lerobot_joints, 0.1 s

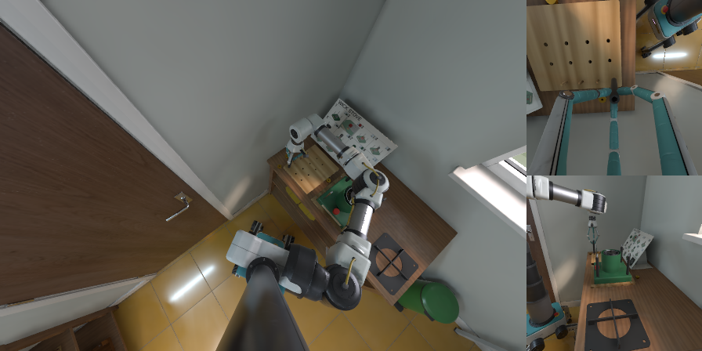R joints 80 13 -88 72 -100 86 123, 554 62 141, 0 0 -100, -45 89 0, 12, tips 0 -12 198, 11 6 199, -11 6 199. Torso joints 437. Base. Camera 36 18 1137, 34 15 -93, 39 -92 0
{"j1.pos": 80.2, "j2.pos": 13.3, "j3.pos": -88.0, "j4.pos": 72.3, "j5.pos": -99.5, "j6.pos": 86.4, "j7.pos": 122.6, "grip.pos": 7, "thumb_x.pos": 0.0, "thumb_y.pos": -12.4, "thumb_z.pos": 198.1, "index_x.pos": 11.1, "index_y.pos": 6.3, "index_z.pos": 198.9, "middle_x.pos": -11.3, "middle_y.pos": 5.7, "middle_z.pos": 198.6, "t1.pos": 437.1, "forward.pos": 0.0, "left.pos": 0.0, "turn_left.pos": 0.0}

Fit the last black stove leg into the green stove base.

{"j1.pos": 84.3, "j2.pos": 13.9, "j3.pos": -85.8, "j4.pos": 74.2, "j5.pos": -96.6, "j6.pos": 90.8, "j7.pos": 123.4, "grip.pos": 0, "thumb_x.pos": 0.0, "thumb_y.pos": -4.5, "thumb_z.pos": 195.4, "index_x.pos": -1.6, "index_y.pos": -0.9, "index_z.pos": 193.8, "middle_x.pos": 0.7, "middle_y.pos": 0.7, "middle_z.pos": 194.6, "t1.pos": 437.1, "forward.pos": 0.0, "left.pos": 0.0, "turn_left.pos": 0.0}
